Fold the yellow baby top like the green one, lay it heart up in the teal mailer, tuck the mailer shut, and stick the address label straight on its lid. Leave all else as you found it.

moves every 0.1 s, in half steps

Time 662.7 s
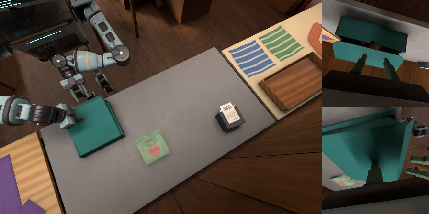C571 R401702305530594517451500587000e309644310 L399707333542552426587500549049e451684390

hold
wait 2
L501502498
L501504496
L501506496
L501508496
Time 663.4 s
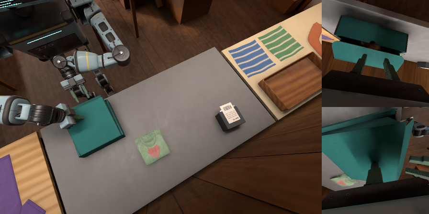C571 R401702305530594517451500587000e309644310 L399708332542552426587500549049e451685390

L502508494
L502508494
L504508495
L504508493
L503508492
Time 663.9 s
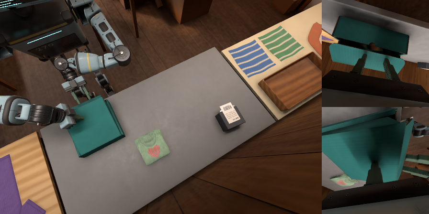C571 R401702305530594517451500587000e309644310 L400710331542552426587500549049e452685391

L503508492
L505510491
L505510491
L505508491
L505508491
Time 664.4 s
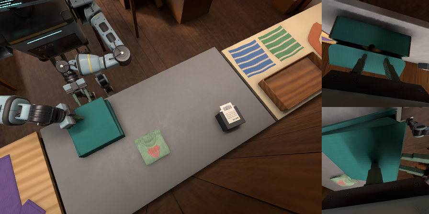C571 R401702305530594517451500587000e309644310 L401712329542552426587500549049e452686391

L505510491
L505510491
L505508491
L505508491
L505508491
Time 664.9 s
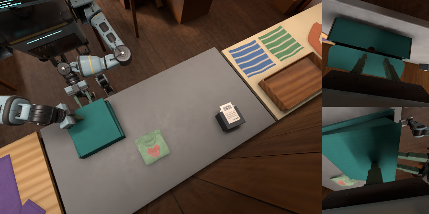C571 R401702305530594517451500587000e309644310 L402714327542552426587500549049e452687392

L504508493
L504506493
L504506493
L504504493
L504504495
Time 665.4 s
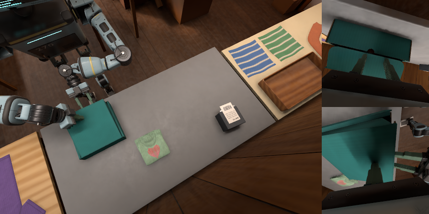C571 R401702305530594517451500587000e309644310 L403716325542552426587500549049e453687393

L501502496e503492499
hold
L501500498
hold
hold
hold
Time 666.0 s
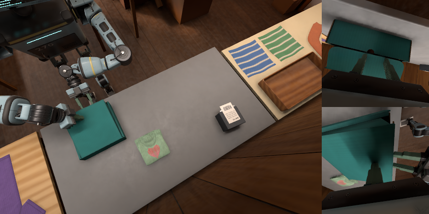C571 R401702305530594517451500587000e309644310 L403716325542552426587500549049e453686392

R504494493498500499500
R511488485494502498500
R516486478492502497500
R519488475492504497500
R520494471491504495500
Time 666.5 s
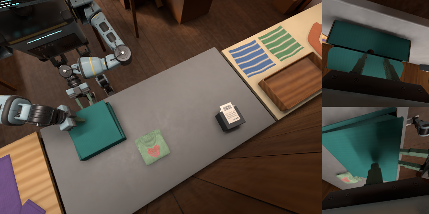C571 R405700300532594511453506588000e312643311 L403716324542552426587500549049e453686392

R521502467489504494500
R525510464489504494500
R527512463487506494500
R526514460487506494500e522504505
R527516458487506494500
